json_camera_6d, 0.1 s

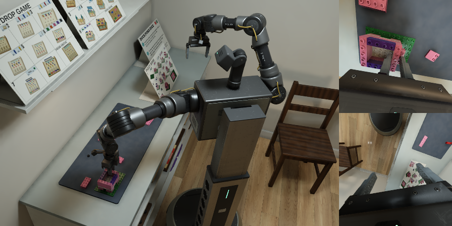R 164 -343 1886, -6 75 66, -97 10 -21, 110. L -317 315 1718, -7 75 66, 32 -61 73, 24. Base. Camera 2266, 6 -75 -66
{"right": {"position": [0.164, -0.343, 1.886], "rotation": [0.224, 0.651, -0.726, -0.973, 0.101, -0.209], "gripper": 0.110}, "left": {"position": [-0.317, 0.315, 1.718], "rotation": [-0.945, -0.259, 0.199, 0.320, -0.606, 0.728], "gripper": 0.024}, "base": [0.000, 0.000, 0.000]}

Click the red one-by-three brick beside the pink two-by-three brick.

{"right": {"position": [0.163, -0.342, 1.886], "rotation": [0.224, 0.650, -0.726, -0.973, 0.101, -0.209], "gripper": 0.110}, "left": {"position": [-0.317, 0.299, 1.710], "rotation": [-0.951, -0.242, 0.192, 0.303, -0.613, 0.730], "gripper": 0.024}, "base": [0.000, 0.000, 0.000]}
